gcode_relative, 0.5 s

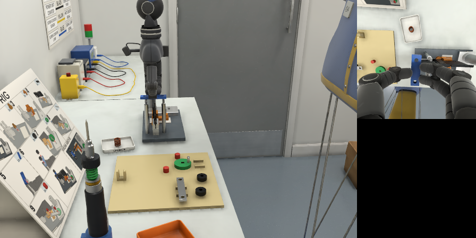R 700 -97 158, 0 2 -100, 3 -100 -2, 14, tips 0 -21 159, 15 16 161, -15 16 161. Camera 622 989 520, 0 -93 -38, -100 0 -1

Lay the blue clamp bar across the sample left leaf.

G91 G1 X-0.3 Y-34.9 Z-4.1 A-0.2 B-0.1 C2.1 S0.0
